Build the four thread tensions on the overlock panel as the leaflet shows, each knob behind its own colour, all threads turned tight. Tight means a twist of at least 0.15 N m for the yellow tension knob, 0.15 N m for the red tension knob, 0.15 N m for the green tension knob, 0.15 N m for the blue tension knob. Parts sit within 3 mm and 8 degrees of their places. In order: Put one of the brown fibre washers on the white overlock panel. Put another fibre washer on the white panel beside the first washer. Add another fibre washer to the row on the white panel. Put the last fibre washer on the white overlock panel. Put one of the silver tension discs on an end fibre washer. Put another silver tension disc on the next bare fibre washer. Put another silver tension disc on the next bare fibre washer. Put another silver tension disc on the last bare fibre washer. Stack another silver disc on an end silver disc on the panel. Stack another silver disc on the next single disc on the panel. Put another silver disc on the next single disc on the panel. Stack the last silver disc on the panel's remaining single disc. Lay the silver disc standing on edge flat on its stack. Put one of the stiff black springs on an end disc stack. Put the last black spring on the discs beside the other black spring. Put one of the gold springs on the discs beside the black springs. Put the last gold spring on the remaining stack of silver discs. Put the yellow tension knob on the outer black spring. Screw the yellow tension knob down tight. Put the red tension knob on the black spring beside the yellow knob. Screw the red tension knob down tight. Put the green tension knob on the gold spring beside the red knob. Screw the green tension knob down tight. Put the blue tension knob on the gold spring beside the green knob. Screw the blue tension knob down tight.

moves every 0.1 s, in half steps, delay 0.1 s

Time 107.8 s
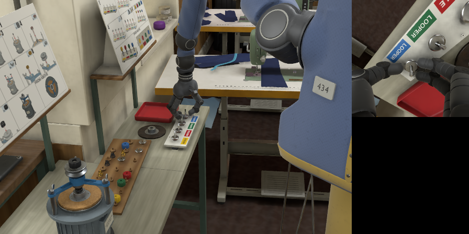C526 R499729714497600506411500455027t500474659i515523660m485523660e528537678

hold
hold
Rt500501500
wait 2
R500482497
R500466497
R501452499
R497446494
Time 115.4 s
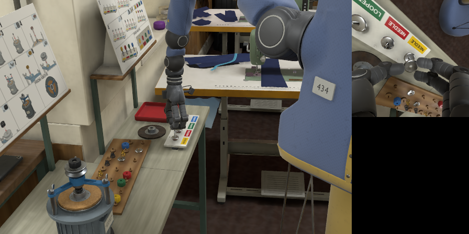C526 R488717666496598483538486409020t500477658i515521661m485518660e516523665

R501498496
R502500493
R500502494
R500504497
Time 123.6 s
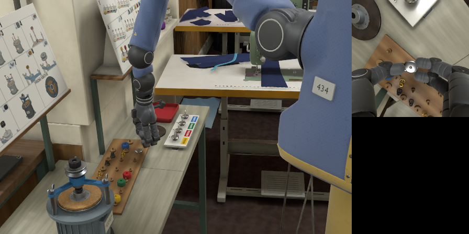C526 R464720650493599512548514413018t500478659i515518660m485519659e499529659

R578482583500494500500
R575480583
R572480580500496500500
R570484575
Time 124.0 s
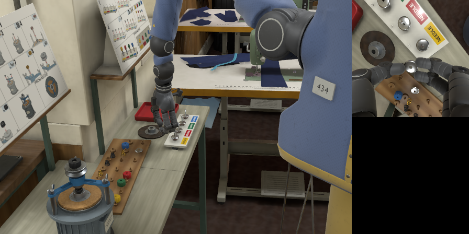C526 R479717667493599512550514415018t500478659i515518660m485519659e505523658

R559488563500498500500
R547492552
R531504532501498499500
R518512516
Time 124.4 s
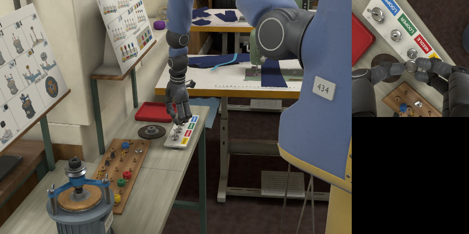C526 R491715680492599512552514416018t500478659i515518660m485519659e509520659

R507510504
hold
R501496499
hold
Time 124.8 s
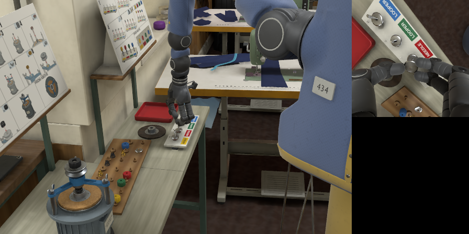C526 R492718681493599512552514416018t500478659i515518660m485519659e508522660

hold
R500502500
R500506503
R501508501
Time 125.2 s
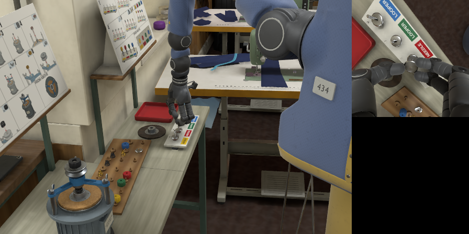C526 R492718681493599512552514416018t500478659i515518660m485519659e508522660

R501506499
R500506497
R501506499
R501508499
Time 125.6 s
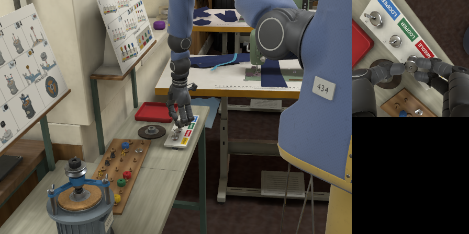C526 R492720681493599512552514416018t500478659i515518660m485519659e507524661

R501510499
R501514499
R501518499
R501520499
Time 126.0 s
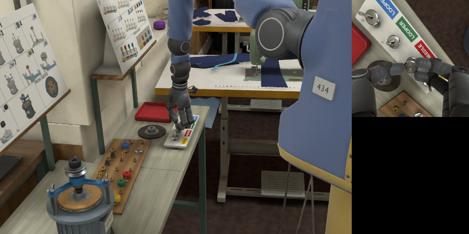C526 R492723681493599512552514416018t500478659i515518660m485519659e506527662

R501520499
R501512499
R501504499t500503498i500498500m500499500
Rt500501499i500499500
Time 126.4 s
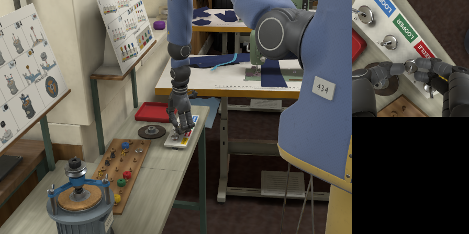C526 R492727681493599512552514416018t500478659i515518660m485519659e504531663

Rt500499500i500501500m500501500
Rt500498500i500503500m500503500
Rt500496500i500504500m500504500
Rt500496500i500505501m500505501
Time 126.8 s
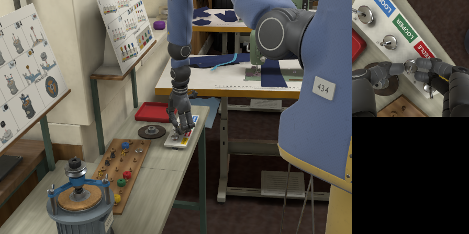C526 R492727681493599512552514416022t500476659i515520659m485520659e504531663

Rm500504501
Ri500504501
Ri500504501m500501500
Ri500504501
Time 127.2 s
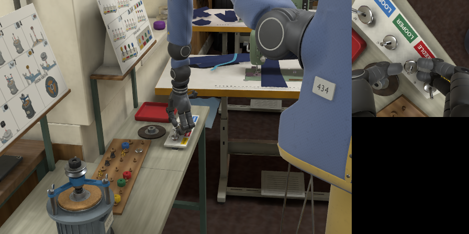C526 R492727681493599512552514416028t500473659i515523660m485524660e504531663

Ri500501500
Rt500501500
Rm500501500
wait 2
R501484499
R501470499e511482497
R501454499e520470495
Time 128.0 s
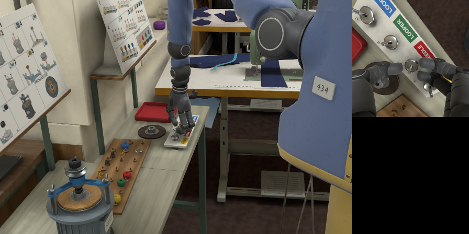C526 R492726681493599512552514416028t500474659i515525660m485525660e504530663

R497448494t500501499
R481456477499500501500i500499500m500499500
R458472457497498503500
R434488438497496503500
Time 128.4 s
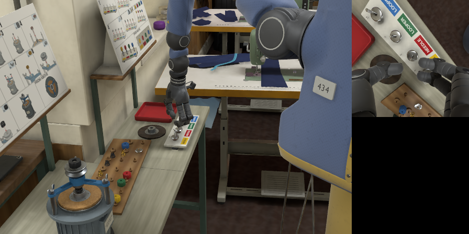C526 R487716677491599511553514416027t500475658i515524660m485524660e509520659

R422500425496496504500
R416504420496496507500
R416504420496494507500
R422504423497494506500
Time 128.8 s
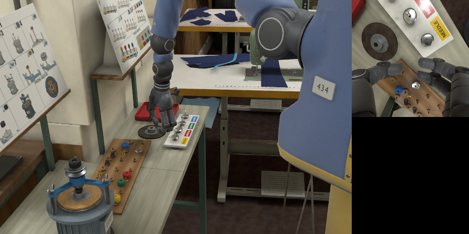C526 R471716662488599509555514417027t500475658i515524660m485524660e507522659

R427504428497496506500
R441514443497496506500
R457524458
R478530477497498503500
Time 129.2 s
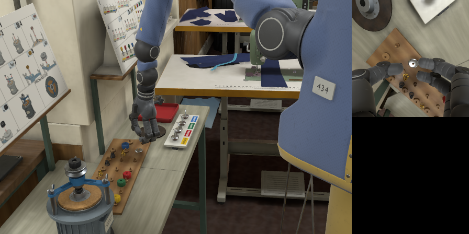C526 R456719648484599506557514419027t500475658i515524660m485524660e502528660

R494526491
R501514496
hold
hold
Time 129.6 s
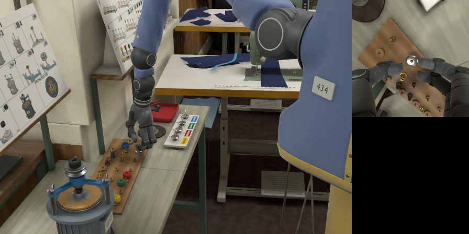C526 R453724646484599505557514419027t500475658i515524660m485524660e498534661

hold
hold
R501508501
R501516501
R501520501
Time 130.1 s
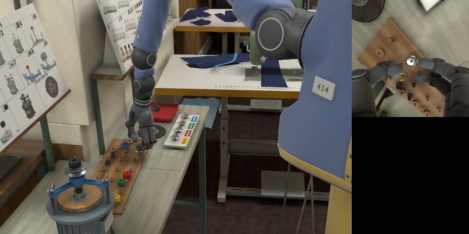C526 R453726646484599505557514419027t500475658i515524660m485524660e498536662

R500520500
R501516499
R503512500
R503506500
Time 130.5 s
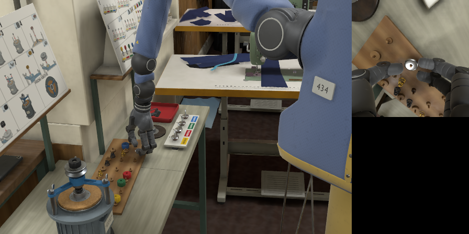C526 R453730646484599505557514419027t500475658i515524660m485524660e496539663

R503502500
hold
R501498499t500504500i500495500m500495500
hold
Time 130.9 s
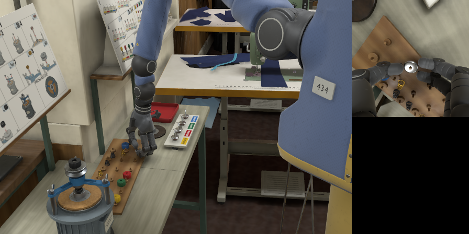C526 R453731646484599505557514419027t500475658i515524660m485524660e495541663

Rt500504500i500495500m500495500
Rt500503500i500495500m500495500
Rt500499500i500499500m500500501
Rt500500499i500499499m500499499
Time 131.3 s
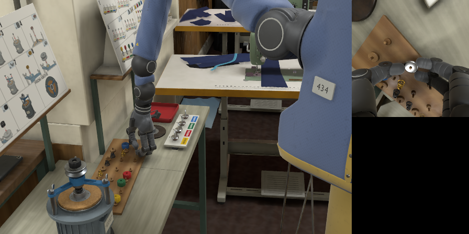C526 R453731646483599505557514419018t500478659i515519660m485518660e495541663

Rt500502498i500499499
hold
Rt500504499i500498500m500498500
hold
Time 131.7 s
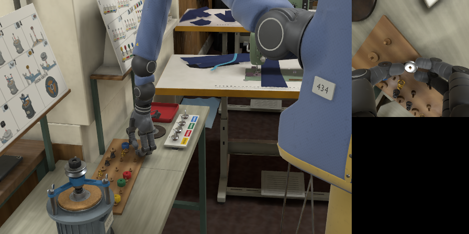C526 R453731646484599505557514419019t500477658i515519660m485518659e495541663

Ri500497499
Rm500498499
hold
R503494500
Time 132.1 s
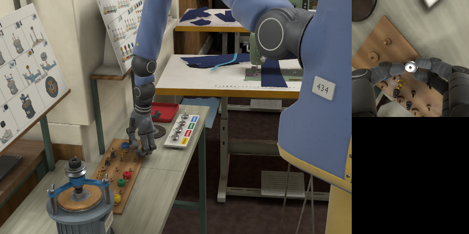C526 R453731646483598505557514419018t500478659i515518660m485518660e495541663

R503488500
R501480499
R503474497
R508470506
